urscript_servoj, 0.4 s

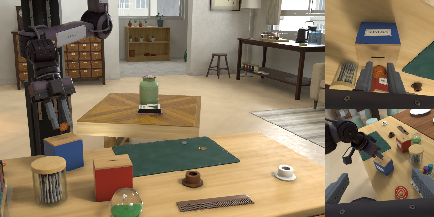R joints -1 70 -30 109 -41 31 -146, 363 -163 298, 9 90 -43, 97 -17 -16, 110. L joints -13 -2 -41 92 69 -52 1, 371 100 124, 37 24 -90, -50 87 3, 24. Torso joints 931. Base. Camera 1317 220 419, -95 16 -26, 16 99 1
servoj([-0.0229, 1.2217, -0.5227, 1.9002, -0.7227, 0.5395, -2.5446]) # right
rq_move(0) # right
servoj([-0.2271, -0.0332, -0.7095, 1.6143, 1.2075, -0.9151, 0.0234]) # left
rq_move(199) # left
set_torso([0.931])
set_base([0.000, 0.000, 0.0000])

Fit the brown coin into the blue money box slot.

servoj([-0.0239, 1.2220, -0.5224, 1.9009, -0.7219, 0.5397, -2.5446]) # right
servoj([-0.2212, -0.0693, -0.6601, 1.5856, 1.1662, -0.9521, 0.0749]) # left
rq_move(210) # left
set_base([0.000, 0.000, -0.0002])
